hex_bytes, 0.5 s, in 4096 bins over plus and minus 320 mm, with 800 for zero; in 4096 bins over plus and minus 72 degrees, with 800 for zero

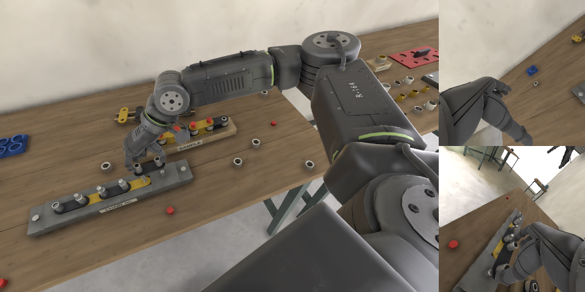R -175 431 287, 0 100 0, -92 0 -38, 42, tips 12 2 104, 13 75 105, 6 38 52, -9 36 47, -18 35 43. L -565 225 61, 0 100 0, 54 0 -84, 81, tips 13 10 103, 18 -89 104, 3 -90 105, -11 -90 102, -24 -88 86. Base. Head -33 51. Camera 527, 0 78 62, 100 0 0

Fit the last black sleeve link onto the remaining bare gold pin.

80080580B800800800AAA8008008008017F47FC800800800800800800800800800800800800800800800000800800800800800800800800800800800800800800800800800800800800
